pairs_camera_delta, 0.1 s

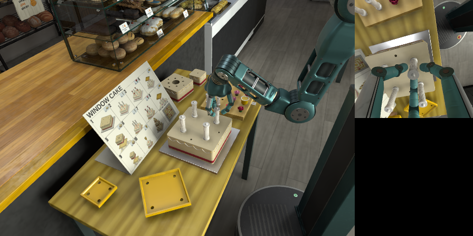R 157 -31 1016, 7 75 66, 27 62 -73, 31, tips 0 -24 152, 20 12 152, -20 12 152. Base. Camera 782, -7 -76 -65

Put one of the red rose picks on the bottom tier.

position x=-1 y=-18 z=-15 grip=+1 thumb thumb_x=+0 thumb_y=-2 thumb_z=+0 index index_x=+1 index_y=+1 index_z=+0 middle middle_x=-2 middle_y=+1 middle_z=+0
